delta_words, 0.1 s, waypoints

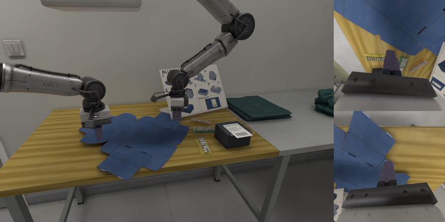R -248 347 582, 0 100 0, -92 0 -38, 0. L 42 358 749, 0 100 0, 3 0 100, 0. Base. Camera 480, 0 40 92, 100 1 0

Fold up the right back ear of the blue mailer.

R left 4 down 39 away 46 ccw 23 open 1 L left 24 down 34 away 47 cw 12 B500500500
